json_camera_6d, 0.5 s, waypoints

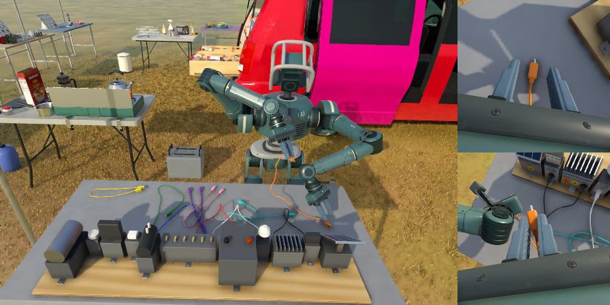R 244 13 1110, 34 94 -5, -83 27 -48, 12. L 425 268 1188, 44 90 3, -71 36 -60, 39. Base. Camera 894, 2 -85 -52
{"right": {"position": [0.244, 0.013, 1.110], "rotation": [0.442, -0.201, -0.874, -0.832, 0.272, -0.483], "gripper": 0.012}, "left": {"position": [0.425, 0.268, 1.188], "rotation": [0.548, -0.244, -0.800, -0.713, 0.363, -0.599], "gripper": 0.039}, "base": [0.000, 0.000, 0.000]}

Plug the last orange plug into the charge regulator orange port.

{"right": {"position": [0.244, 0.013, 1.110], "rotation": [0.442, -0.201, -0.874, -0.832, 0.273, -0.483], "gripper": 0.000}, "left": {"position": [0.427, 0.305, 1.206], "rotation": [0.561, -0.250, -0.789, -0.699, 0.367, -0.613], "gripper": 0.027}, "base": [0.000, 0.000, 0.000]}
